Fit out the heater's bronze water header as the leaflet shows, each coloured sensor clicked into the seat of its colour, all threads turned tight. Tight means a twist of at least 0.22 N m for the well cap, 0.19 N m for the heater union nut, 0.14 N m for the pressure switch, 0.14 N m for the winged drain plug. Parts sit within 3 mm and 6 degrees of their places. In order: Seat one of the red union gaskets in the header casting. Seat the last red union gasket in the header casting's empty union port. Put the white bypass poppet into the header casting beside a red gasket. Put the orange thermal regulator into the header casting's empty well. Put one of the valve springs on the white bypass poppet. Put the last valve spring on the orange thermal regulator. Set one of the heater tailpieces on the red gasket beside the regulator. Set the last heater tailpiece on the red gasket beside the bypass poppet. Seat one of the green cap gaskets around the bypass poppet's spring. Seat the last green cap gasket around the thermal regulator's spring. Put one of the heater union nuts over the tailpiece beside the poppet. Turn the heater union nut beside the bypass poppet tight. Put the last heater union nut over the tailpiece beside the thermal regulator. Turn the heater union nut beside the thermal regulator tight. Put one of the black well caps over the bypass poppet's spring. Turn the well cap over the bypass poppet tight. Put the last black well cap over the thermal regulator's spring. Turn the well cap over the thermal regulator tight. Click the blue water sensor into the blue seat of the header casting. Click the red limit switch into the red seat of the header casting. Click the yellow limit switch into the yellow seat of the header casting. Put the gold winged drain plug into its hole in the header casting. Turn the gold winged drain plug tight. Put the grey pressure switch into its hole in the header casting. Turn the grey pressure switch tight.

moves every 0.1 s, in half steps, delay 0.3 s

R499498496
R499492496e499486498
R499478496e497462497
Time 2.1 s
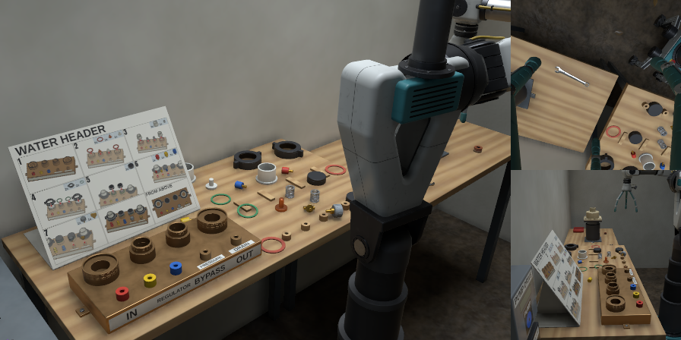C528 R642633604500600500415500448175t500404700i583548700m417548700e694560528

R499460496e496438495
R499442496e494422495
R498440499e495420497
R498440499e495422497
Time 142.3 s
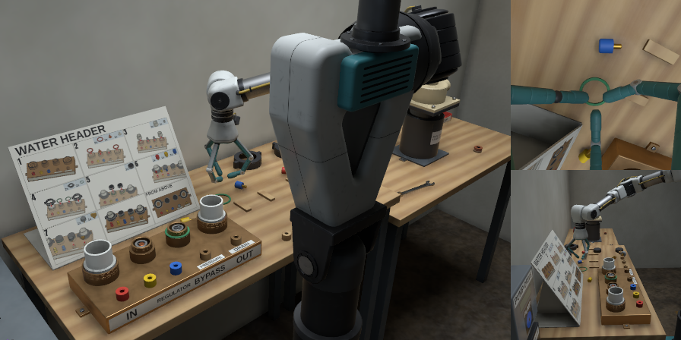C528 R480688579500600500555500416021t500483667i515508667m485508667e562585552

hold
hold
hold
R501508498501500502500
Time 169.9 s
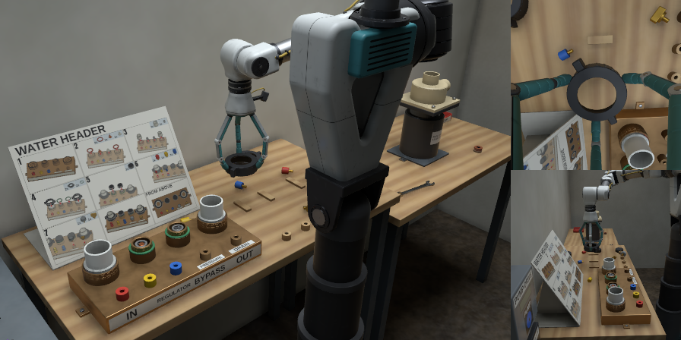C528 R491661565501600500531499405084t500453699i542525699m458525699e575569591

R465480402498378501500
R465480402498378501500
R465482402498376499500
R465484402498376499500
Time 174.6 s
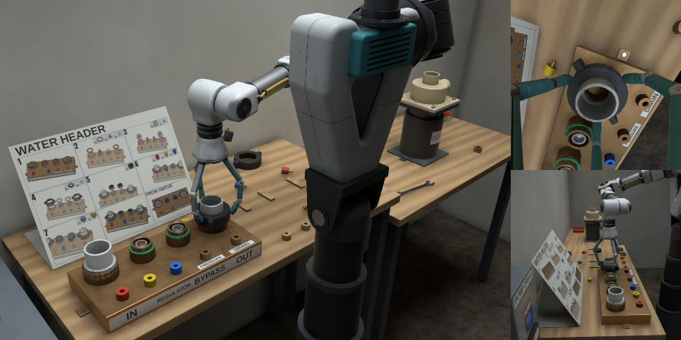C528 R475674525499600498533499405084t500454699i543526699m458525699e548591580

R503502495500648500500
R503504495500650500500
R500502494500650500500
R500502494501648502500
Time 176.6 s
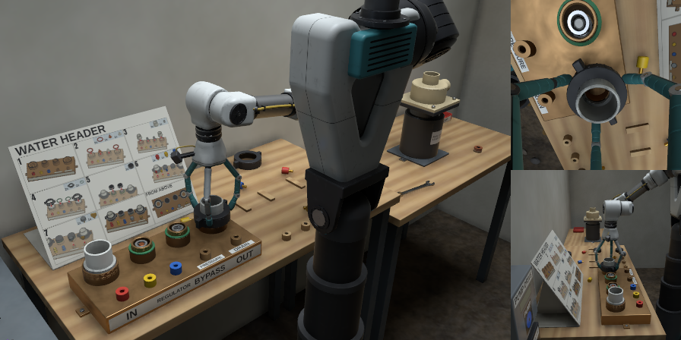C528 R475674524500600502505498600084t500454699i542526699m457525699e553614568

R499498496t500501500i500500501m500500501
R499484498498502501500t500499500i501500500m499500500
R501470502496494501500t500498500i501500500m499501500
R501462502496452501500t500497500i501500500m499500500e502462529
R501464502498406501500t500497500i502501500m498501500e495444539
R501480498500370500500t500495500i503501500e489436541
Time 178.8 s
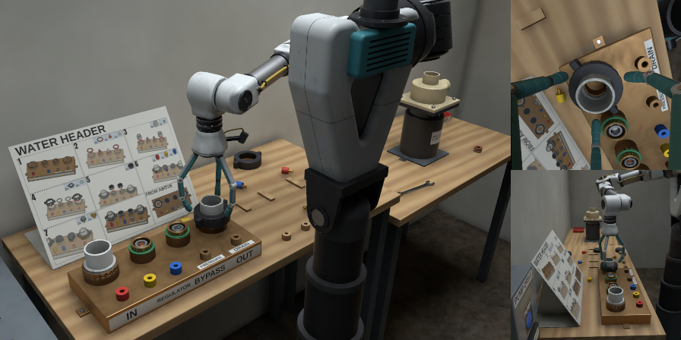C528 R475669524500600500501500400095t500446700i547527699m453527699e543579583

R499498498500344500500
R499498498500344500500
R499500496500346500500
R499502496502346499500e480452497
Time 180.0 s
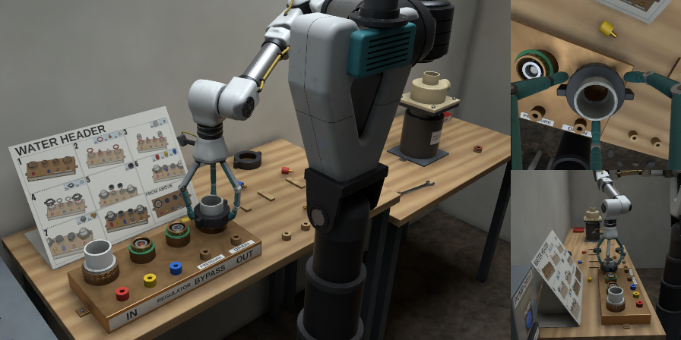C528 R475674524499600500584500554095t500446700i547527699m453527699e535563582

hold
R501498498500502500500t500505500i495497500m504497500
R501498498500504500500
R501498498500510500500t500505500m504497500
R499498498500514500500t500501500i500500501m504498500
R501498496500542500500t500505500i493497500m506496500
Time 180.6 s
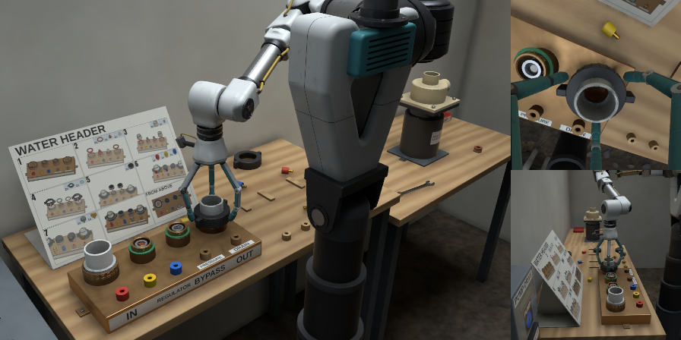C528 R475674524499600500584500555089t500449700i544525699m455526699e535563582

R501498496500584500500t500511499i486492499m513492499
R501498496500622500500t500516498i480489497m518489497
R501500498500644500500
R501500498502652499500
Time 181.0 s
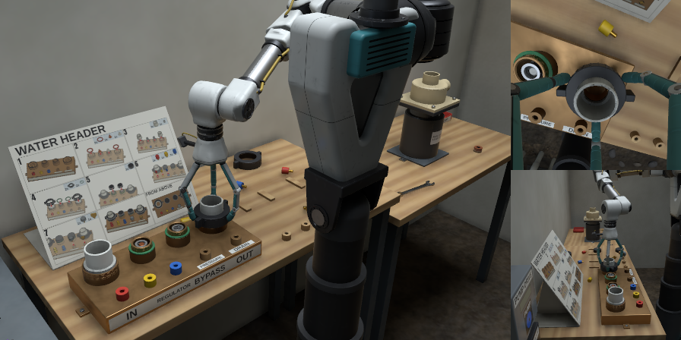C528 R475674524499600500588501547087t500451700i544525700m457525700e535564582

R501498498502656499500t500514498e521548500
R501498496502658499500
R501498498500658500500
R501498498500658500500
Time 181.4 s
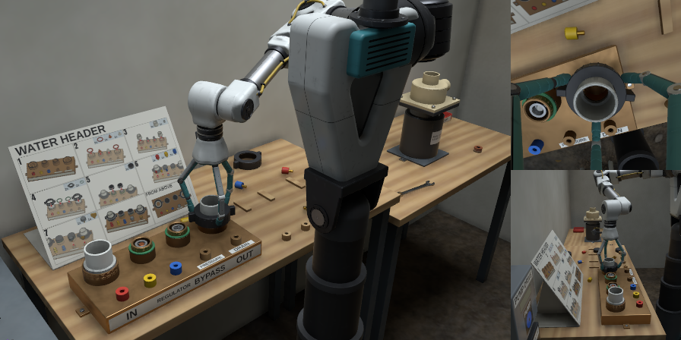C528 R475674524500600501594500467084t500452699i542524699m459524699e539573582

R501498498500656500500
R501498496502656499500e523550493
R501498496502656499500
R501498496502658499500
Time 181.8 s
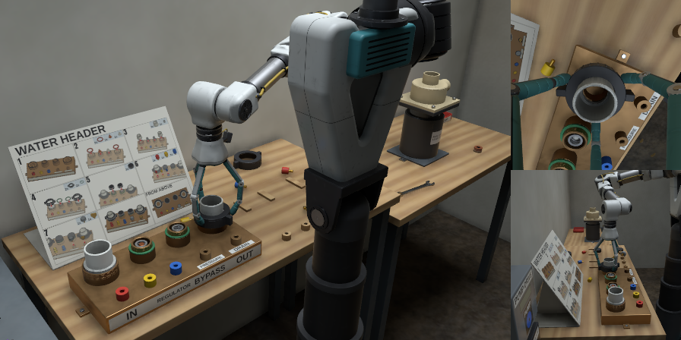C528 R475675524500600500534500406084t500452699i542524699m458524699e543582582

R501498496500658500500
R501498498500658500500e525552486
R501498498500656500500i483488497m518489497
R501498496502656499500
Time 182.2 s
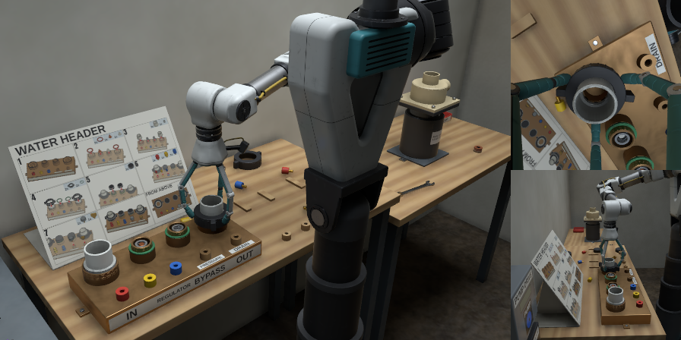C528 R475675524501600500450501413084t500452699i541525699m458524699e546590580

R501498496502656499500
R501498496502658499500e522556477
R501498496500658500500
R501498496500658500500
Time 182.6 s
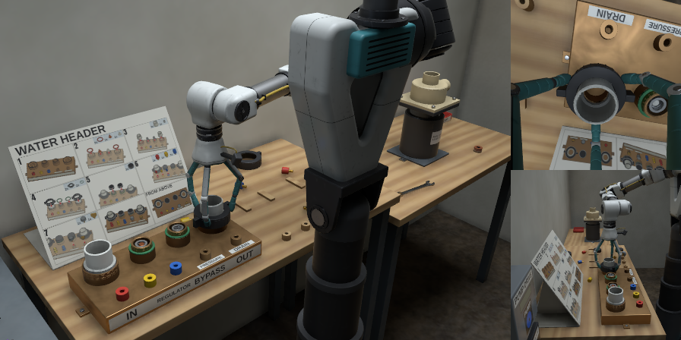C528 R475675524501600499404500472084t500452699i542525699m458525699e549597578

R501498496500656500500
R501498496500656500500e520558463
R501498496500656500500
R501498496500630500500m516487498
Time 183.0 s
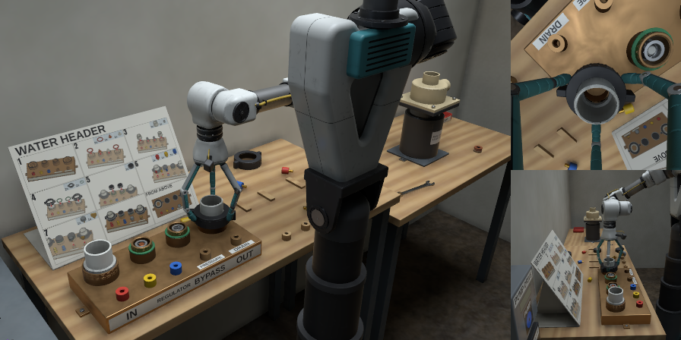C528 R475675524500600499424501565084t500452699i542525699m458525699e553609572

R501498496502584499500
hold
R501498496500514500500
hold
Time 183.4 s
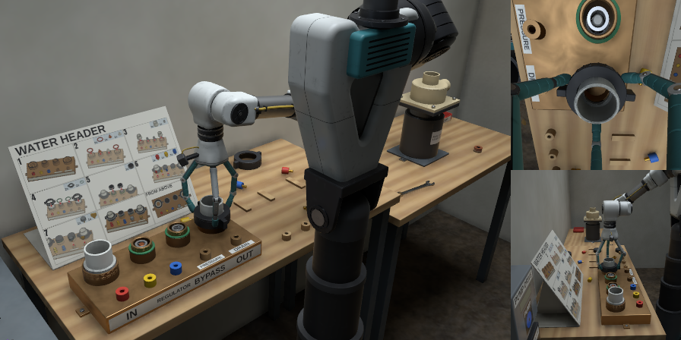C528 R475675524499600499495501600084t500452699i543524699m459525699e556618566

hold
R501496496t500510499i485492498m511490498
R501492496t500503500i495497500m504497500
R499482496t500499500i501500500m499500500e490476517
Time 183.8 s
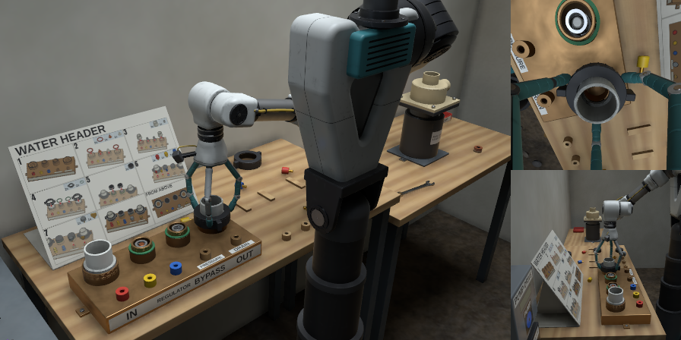C528 R475675524499600500506501600084t500452699i543524699m459525699e556619565

R499470496501492498500t500499500i501500500m499501500e482458530
R499462496501454498500t500498500i501500500m498501500e477440542
R499466496502412499500t500498500i501501500m498501500e479436543
R499480498500378500500t500496500i502502500m496502500e485438542
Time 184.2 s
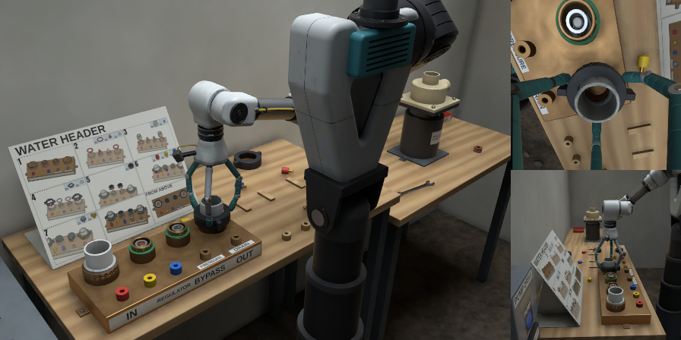C528 R476673524500600500505500600088t500451699i545525700m458526699e555616567

R499494498500362500500m497501500e490442536
R499500498499356498500
R499500498499356498500
R499500498499356498500m499500500
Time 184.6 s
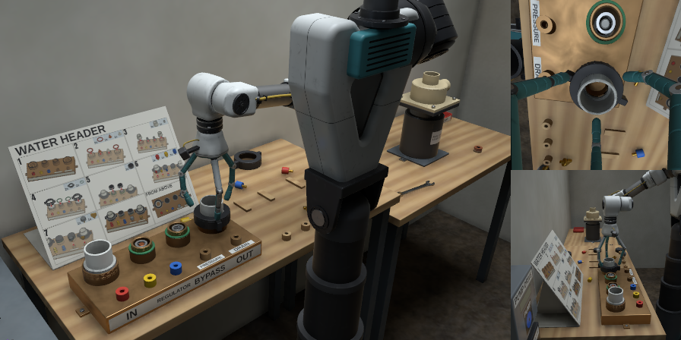C528 R475670524500600500451500587094t500447699i547527699m454527699e552606573

R501498498498356501500
R501498496498356501500e488444524
R501498496498354501500e491456519
R499498498500354500500
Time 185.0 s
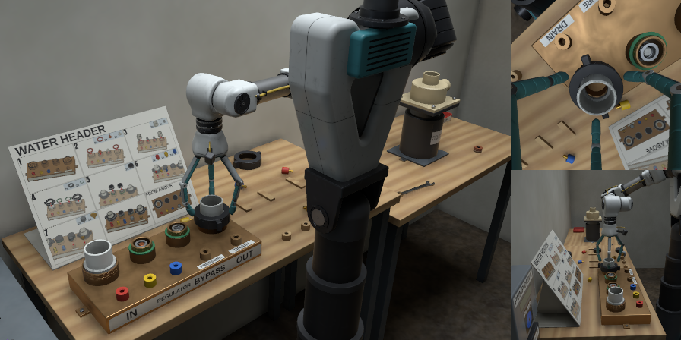C528 R475670524500600500403500524095t500447699i547527699m454527699e549598577

R499498498500354500500
R499498498500356500500
R501498496500356500500
R499498496500356500500
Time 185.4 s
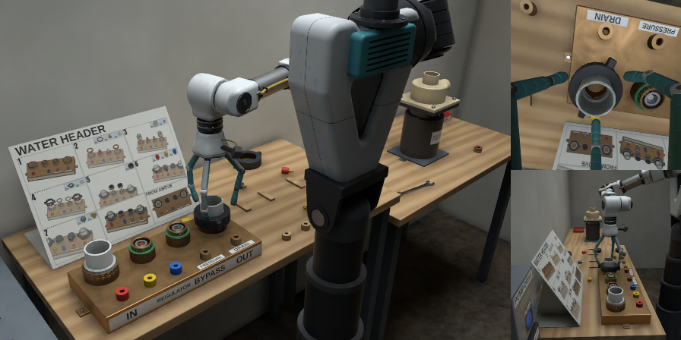C528 R475670524500600500416500446095t500447699i547527699m453527699e547591580

R499498498500356500500
R499498498500354500500
R499498498500354500500
R499502498500354500500
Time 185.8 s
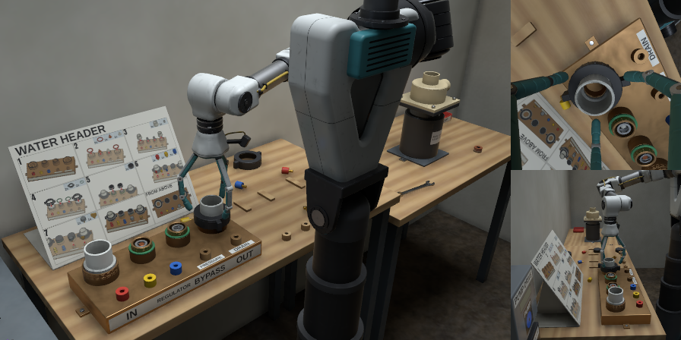C528 R475670524500600500481500402095t500447699i547527699m453527699e545584582

R501508496500360500500e482456503
R501520498500384500500
R499530498500412500500
R499526498500448500500
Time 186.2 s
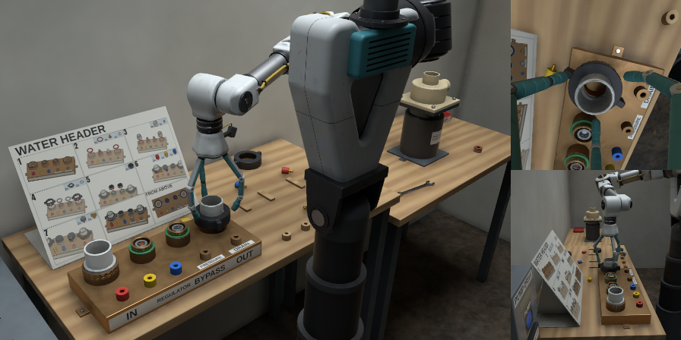C528 R475671524500600500558500418095t500447699i547527699m453527699e542577583

hold
hold
hold
hold
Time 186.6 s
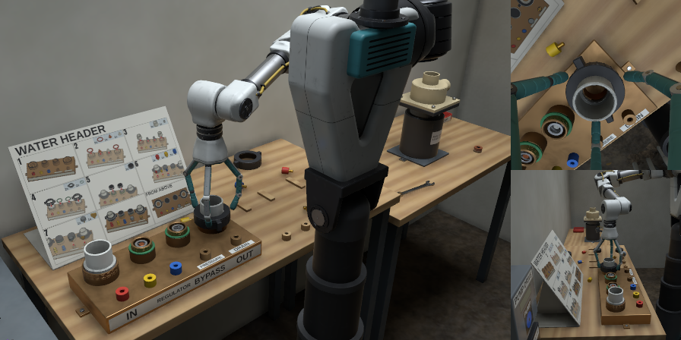C528 R475675524500600500584500446095t500447699i547527699m453527699e540575582

R499500498500502500500t500503500i497499500m502498500
R499500498500506500500t500505500i495498500m504497500
R499498498500512500500t500505500m504497500
R501498498500524500500t500500501i496497500m505498500
R501498496502560499500i500499500m504498500
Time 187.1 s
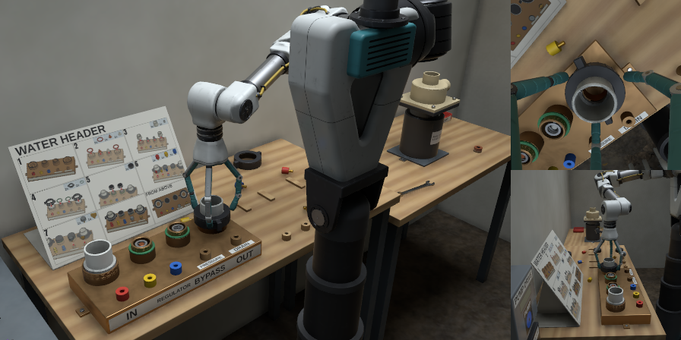C528 R475675524500600500585500447092t500448699i546526699m454526699e540575582

R501498496502598499500t500504500i496498500
R499498496500628500500t500511499i489496499m509493499
R499500498501640502500t500517498i482491498m515489498
R499500498501646502500t500516498i482489497m517487497
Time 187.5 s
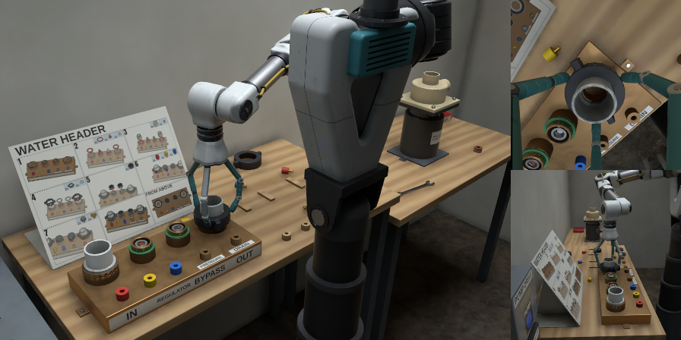C528 R476675524500600500567500425087t500448700i543524700m458525700e541578582

R499498498502648499500i483488497
R499498498500648500500e522548489
R499498498500648500500i484488497
R501498498502648501500
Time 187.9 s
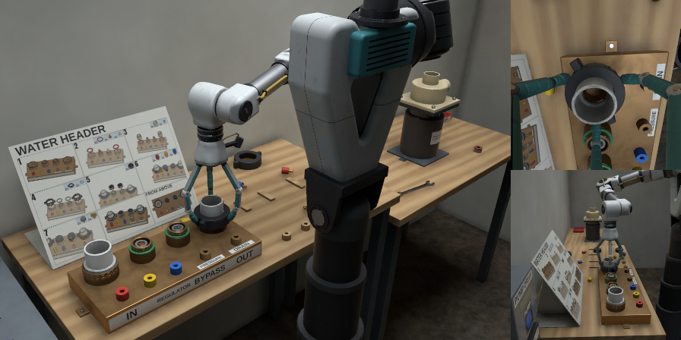C528 R475675524500600500493500400084t500451699i541524699m459525699e545587581

R501500498502648499500
R501498498502648499500
R501498498500648500500
R501498498500646500500i484487497m516486497e521552477
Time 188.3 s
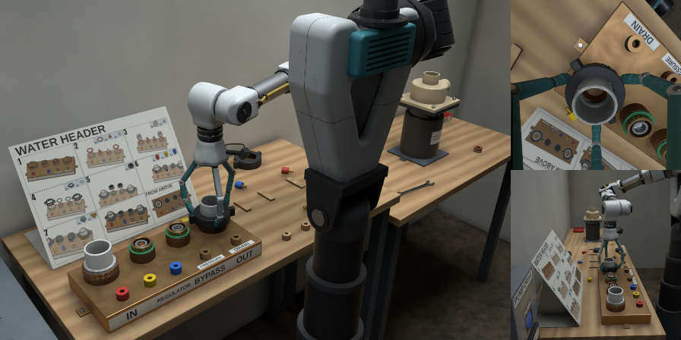C528 R475675524499600500422500437084t500451699i541524699m459525699e548595578

R501498498500646500500
R503498497502648499500
R503500495502648499500
R503500495502648499500
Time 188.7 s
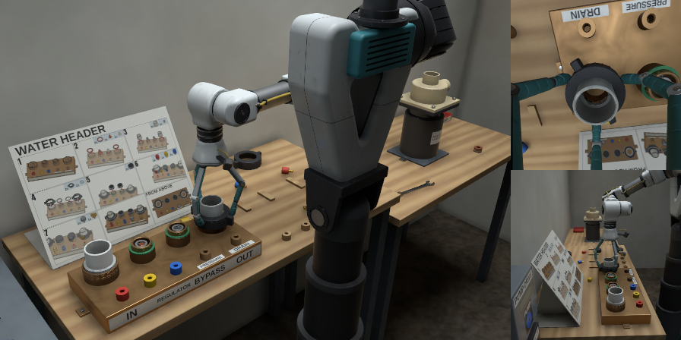C528 R475675524500600500401500514084t500451699i541524699m459525699e551604574

R503498495500648500500e515550466
R503498495500648500500e510530478
R503498495500640500500
R503498495500602500500m514485497
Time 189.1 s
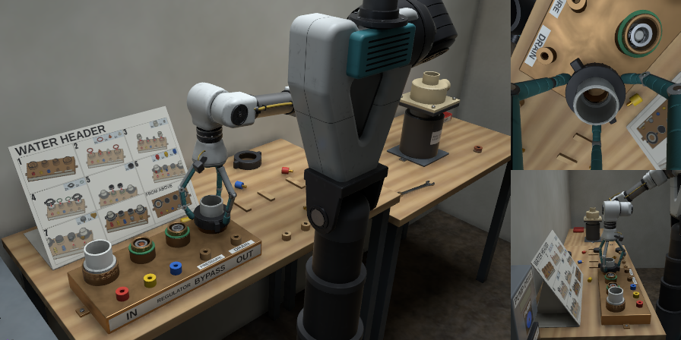C528 R475676524500600501444499583084t500451699i542524699m459525699e554614568

Re503512489
R500498494
hold
hold
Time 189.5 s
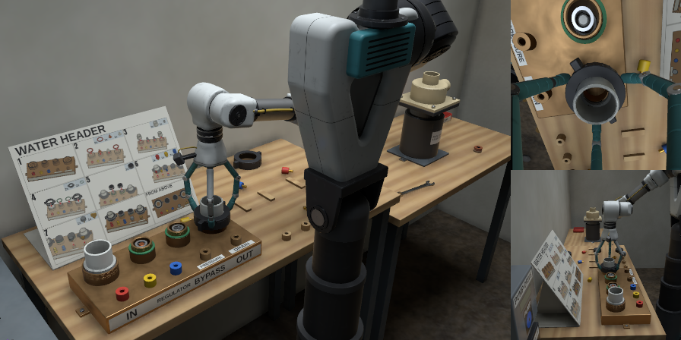C528 R475676524500600500503500600084t500451699i542524699m460525699e556618565

hold
R500496494t500507499i492494499m507492499
R500494494t500499500i500500501m500500501
R500482494i501500500m499500500e493478519
R500472494500492500500t500499500i501501500m498501500e489458532
R499466496500454500500t500498500i501500499e483442542
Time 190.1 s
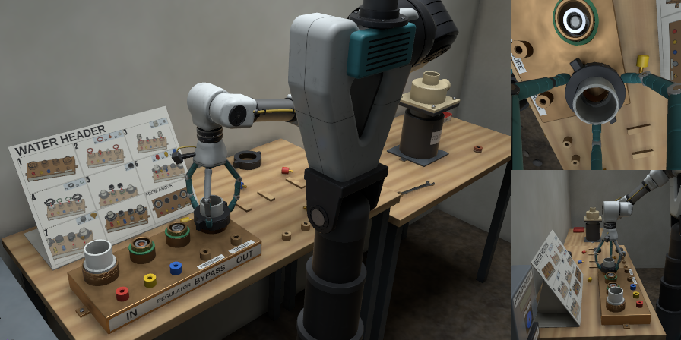C528 R475676524500600501506499600085t500450699i543524699m459525699e555618565

R499470496500408500500t500497500i501500500m498501500e484436544
R499482498500374500500t500497500i503501500m496502500e485436542
R501494498499358498500m497501500e488438537
R501500498499354498500i501501500m498500500
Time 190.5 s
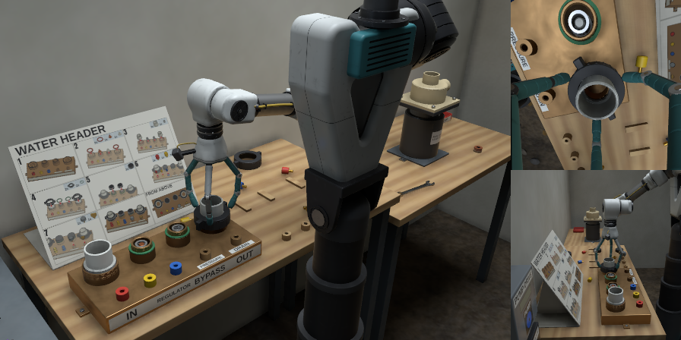C528 R475672524500600501494499600089t500448699i545525699m457526699e553611570

R499500498499352498500i500501500
R499498498499352498500
R499498498500352500500m499500500
R501498498500352500500
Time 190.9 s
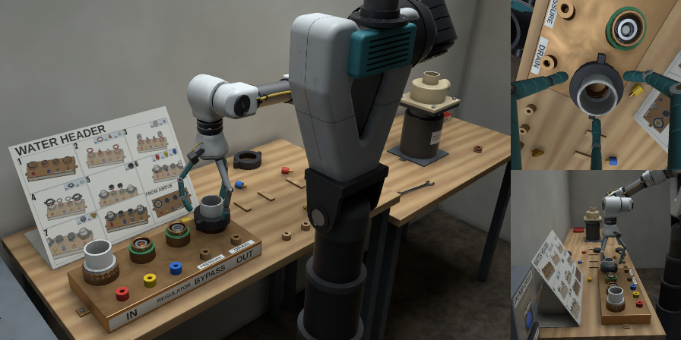C528 R475671524500600501425500567094t500446699i547526699m454527699e550601576

R501498498500352500500
R499498496499352498500
R499498496499352498500
R499498496499352498500
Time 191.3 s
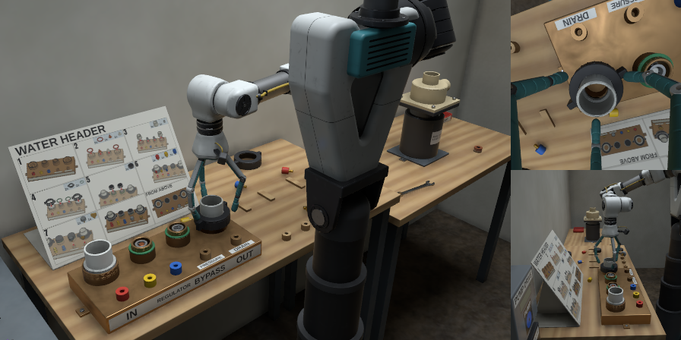C528 R475671524500600501400500490094t500446699i546527699m454527699e548593579

R499498498500352500500
R499498498500350500500
R499498498500350500500
R501498498499352498500
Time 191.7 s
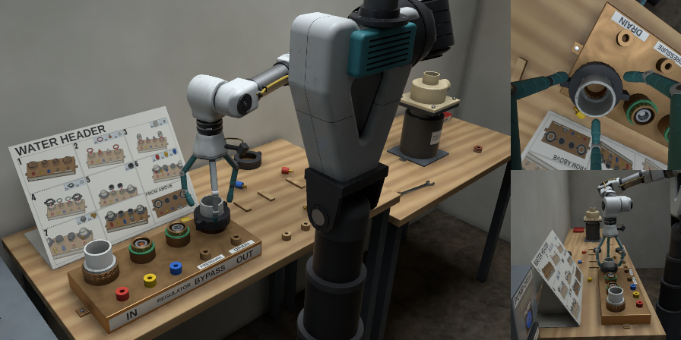C528 R475671524500600500432500427095t500446699i546527699m453527699e546588581

R501498498500352500500
R499502498500352500500
R501508496500356500500
R499520498502380499500
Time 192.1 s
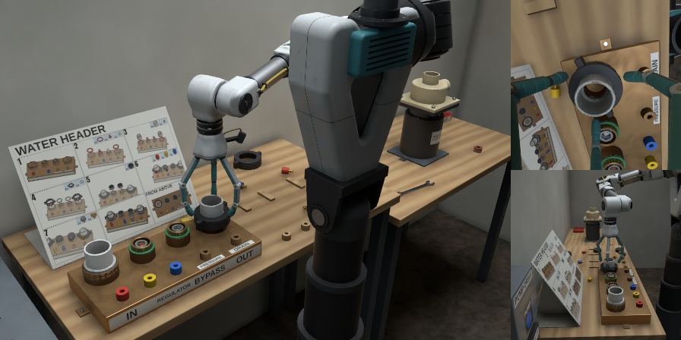C528 R475671524500600500519500402095t500446699i546527699m453527699e542578582

R499530498502410499500
R499526498500448500500
R501516498500474500500
hold
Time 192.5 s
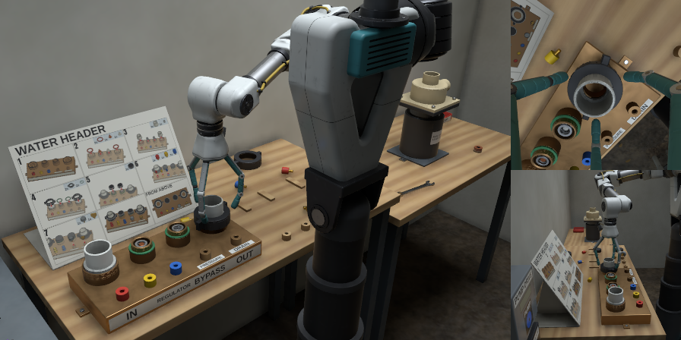C528 R475672524500600500577500436095t500446699i546527699m453527699e540574583

hold
hold
hold
R499498498500504500500t500505500i496497500m504497500
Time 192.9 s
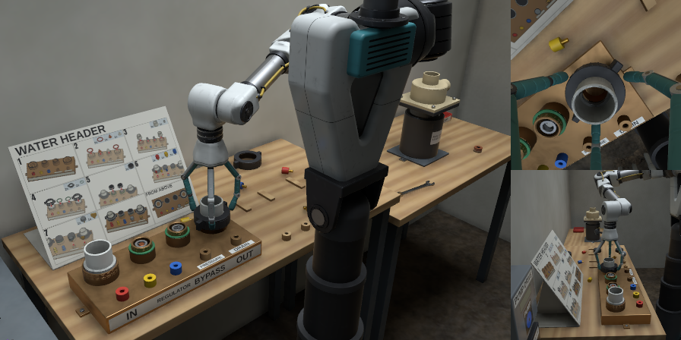C528 R475676524500600500590500456095t500446699i546527699m453527699e539574582

R499498498500508500500
R499498498500512500500t500505500i496498500m504497500
R499498498500524500500t500500501i495498500m505498500
R499498496500562500500t500501500i499500500m501500500e506512500
R499500496500604500500t500507499i492496499m508496499
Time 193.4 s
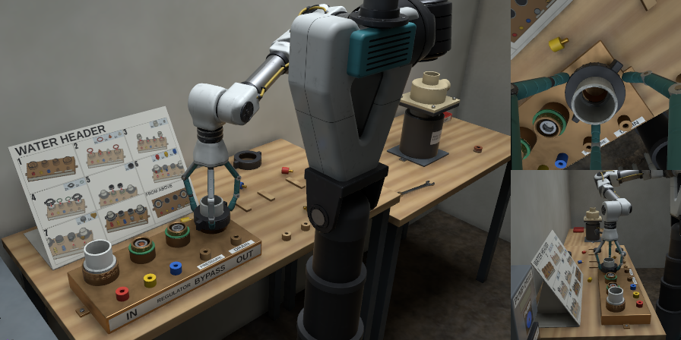C528 R475676524500600500589500454088t500449699i544525699m456525699e540575582

R499500496500634500500t500513498i486492498m514491498
R499500498500648500500t500516498i481490497m518488497
R501498496500654500500
R501498496502656499500
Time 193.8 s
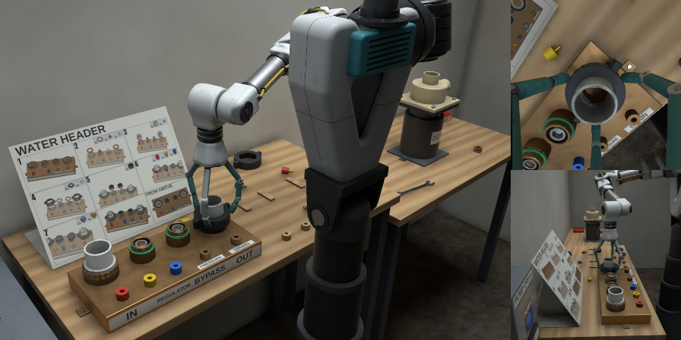C528 R475676524500600500573500431086t500450699i543524699m458525699e540576582

R501498496502656499500i482489498
R501498496500656500500
R501498498500656500500
R501498498500656500500e525552485
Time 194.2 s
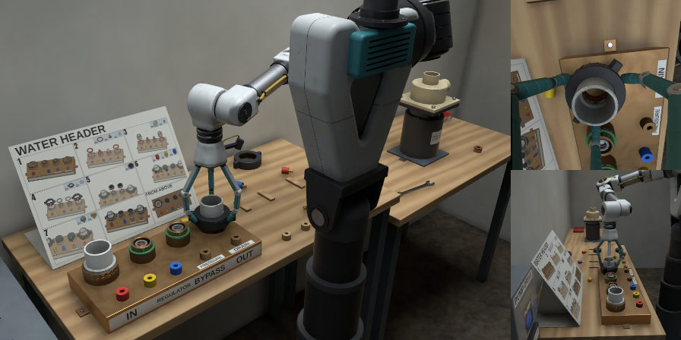C528 R475676524500600500487500401084t500451699i542524699m458524699e545588580

R501498496502656499500
R501498496502656499500
R501498496500656500500
R501498496500658500500
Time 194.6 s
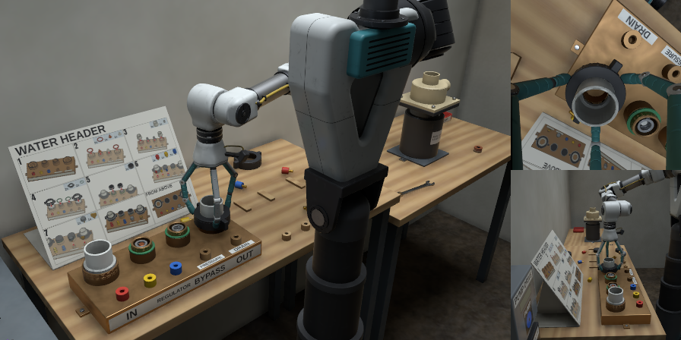C528 R475676524500600500422500437084t500451699i541524699m458524699e548595578

R501498496500658500500e523558471
R501498496502650499500
R501498496502618499500
R501498496502580499500
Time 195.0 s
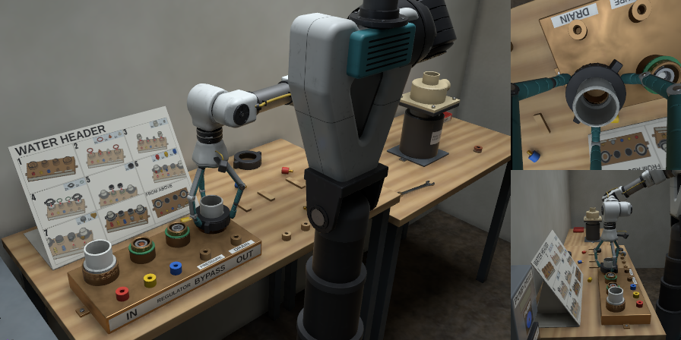C528 R475676524500600499402500519084t500452699i541524699m458524699e552604574

R499498496500550500500
R499498496500536500500
R499498496500532500500
R499498496500532500500
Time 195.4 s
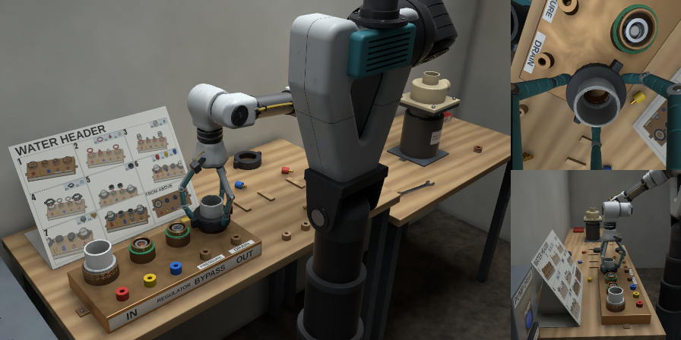C528 R475676524500600500441500581084t500452699i542525700m458525699e554613569

R499498496500530500500
R501498496500530500500
R499498496500532500500
R499498496500532500500t500513499m517486498
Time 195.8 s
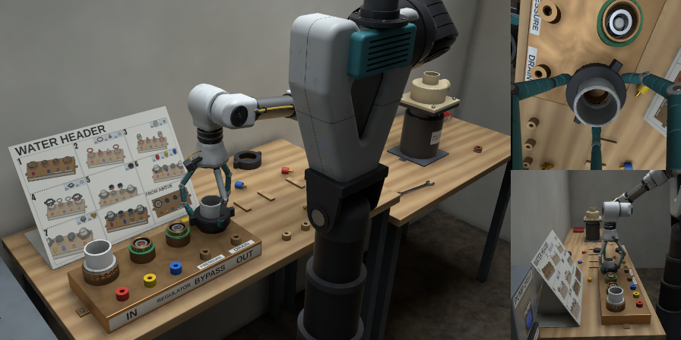C528 R475676524500600500455500589084t500452699i542524700m458525699e555615568

R499498496500526500500e503504497
R499498496500518500500
R499498496500494500500
hold
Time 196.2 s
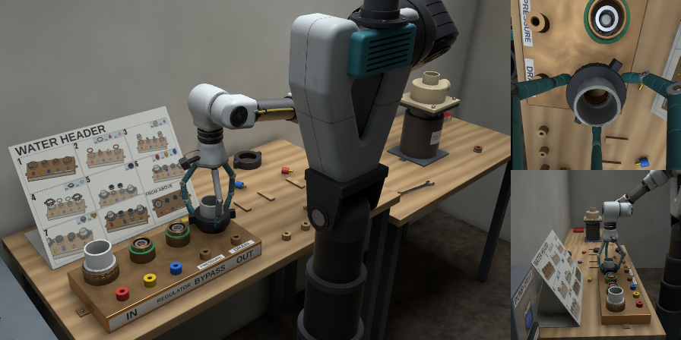C528 R475676524499600500473500596084t500452699i543524700m459526699e555617566

Ri480490497m516486498
hold
Ri483488497m518488497
R501498498500502500500
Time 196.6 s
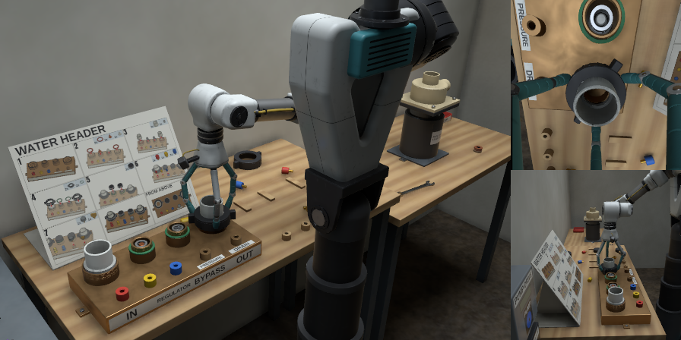C528 R475676524499600500473500596084t500452699i541525700m458524699e555616567

R501498498500510500500
R501498498500518500500
R501498498500522500500
R499498496500520500500
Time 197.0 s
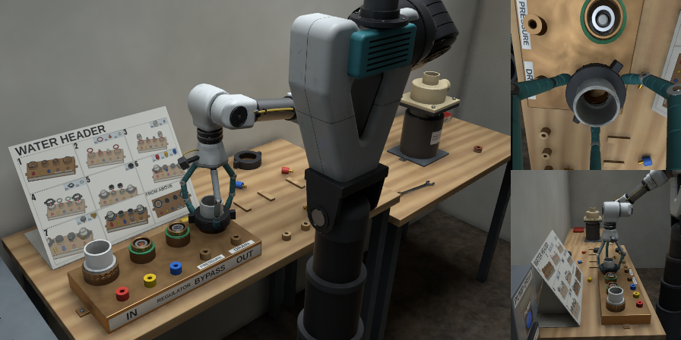C528 R475676524499600500474500596084t500452699i541524700m458524699e555616566

R499498496500514500500
Ri480491497m515486498
hold
hold
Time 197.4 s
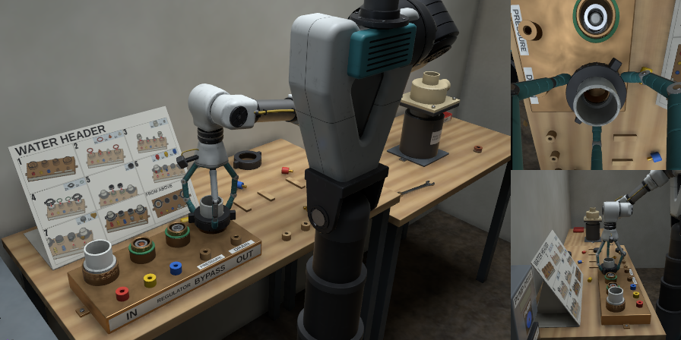C528 R475676524500600500483500599084t500452699i543523699m460526699e556618565

Rt500511499i484493498m512488498
R499496496t500504500i494497500m504495500e500490508
R499494496t500499500i501500500m499500500e498482515
R499492496t500499500i501500500m499500500e497478520
R499486498t500498500i502501500m499501500e496480516
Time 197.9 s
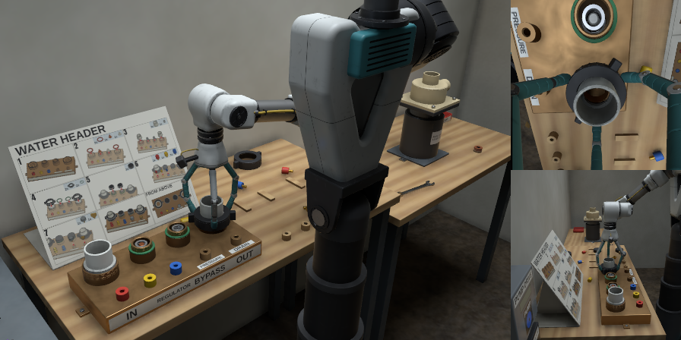C528 R475676524500600500484500599084t500452699i543523699m459526699e556618565

R499476498500502500500t500498500i502501500m499501500e496482516
R499458498t500495500i504503500m496502500e492468523
R501444498t500493500i505504500m493503500e485450534
R499430498m494502500e478426546
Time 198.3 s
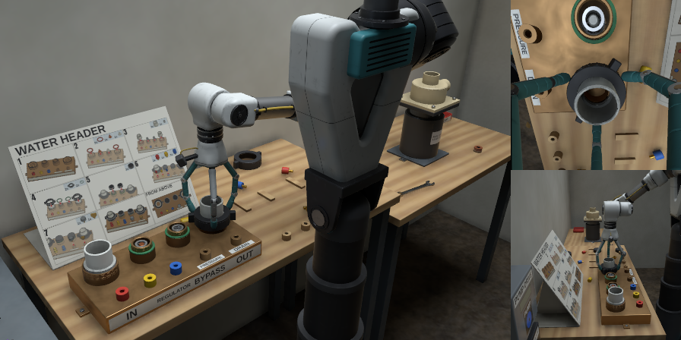C528 R475675524499600500485500599090t500449699i546524700m457527699e554615568

R501426498i502502500e477422544
R499428498m499499500e479422542
R501434498e480428533
R501454496e488446524
